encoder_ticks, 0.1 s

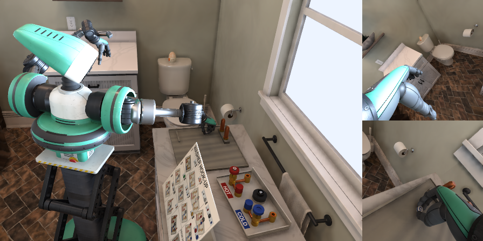R joints 75 65 -101 74 47 -45 79, 541 -517 826, 0 -1 -100, 74 -67 1, 10, tips 15 34 124, 24 60 126, 7 58 125, -10 40 60, -21 40 55. L joints 93 32 -56 105 62 -108 59, 490 83 1237, 0 0 -100, -100 0 0, 96, tips 15 12 123, 21 -106 124, 4 -106 125, -13 -107 122, -28 -104 102. Torso joints 313. Base. Camera -918 -646 1884, 81 16 -56, 22 -97 4
2898,2787,894,2887,2580,1540,2948,10,15,34,124,24,60,126,7,58,125,-10,40,60,-21,40,55,3109,2411,1412,3237,2752,822,2716,96,15,12,123,21,-106,124,4,-106,125,-13,-107,122,-28,-104,102,313,0,0,2048

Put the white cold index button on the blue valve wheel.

2902,2819,897,2922,2575,1534,2947,0,16,44,121,22,53,123,6,53,123,-10,41,57,-21,41,53,3109,2411,1412,3239,2753,821,2717,96,15,12,123,21,-106,124,4,-106,125,-13,-107,122,-28,-104,102,313,0,0,2048
